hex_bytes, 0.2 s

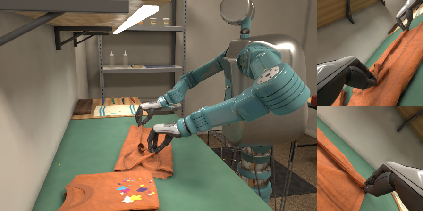R -88 385 1194, -42 91 -5, -90 -42 -11, 0, tips 14 40 125, 22 50 125, 5 49 126. L -11 375 853, -37 92 13, 87 39 -31, 0, tips 16 -41 125, 21 -48 125, 8 -51 127. Base. Camera 414, 0 24 97, 100 0 0

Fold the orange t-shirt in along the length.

80080080081D802803FFF8008008008008008008008008008068148087E58097FCFFF800800800800800800800800800800800800
